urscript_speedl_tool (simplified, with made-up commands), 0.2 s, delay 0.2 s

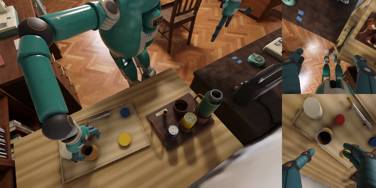R -230 601 134, 2 100 0, 38 -1 93, 74, tips 0 -46 145, 12 45 146, -12 45 147. L 375 450 647, 0 100 0, -61 -1 -79, 126, tips 0 75 145, 12 -74 147, -12 -74 147. Base. Camera 742, -3 84 53, 100 3 0

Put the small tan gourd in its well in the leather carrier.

right: speedl(in_tool([0.017, -0.011, 0.014, 0.01, 0.01, 0.02]), a=5)
right: rq_move(105)
right: set_thumb([0.000, 0.000, 0.000])
right: set_index([0.000, 0.000, 0.000])
right: set_middle([0.000, 0.000, 0.000])
left: speedl(in_tool([0.000, 0.000, 0.000, 0.00, 0.00, 0.00]), a=5)
left: rq_move(0)
left: set_thumb([0.000, 0.000, 0.000])
left: set_index([0.000, 0.000, 0.000])
left: set_middle([0.000, 0.000, 0.000])
set_base([0.000, 0.000, 0.00])
